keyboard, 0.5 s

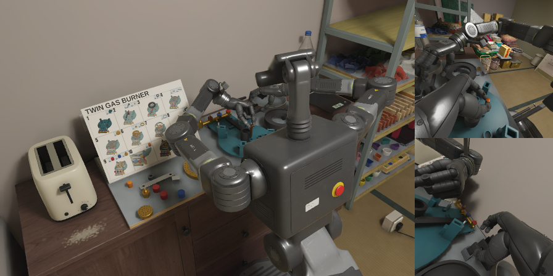R 194 739 1269, -48 86 16, -82 -51 26, 48, tips 15 15 124, 23 79 126, 6 78 125, -10 40 66, -21 39 60. L 143 720 1081, 35 71 -61, -87 0 -49, 0, tips 16 -35 124, 16 -57 126, 6 -44 66, -10 -42 58, -21 -40 53. Base. Camera 847, -3 59 81, 100 5 0

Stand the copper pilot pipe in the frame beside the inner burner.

L> f12 w1 i1 l1
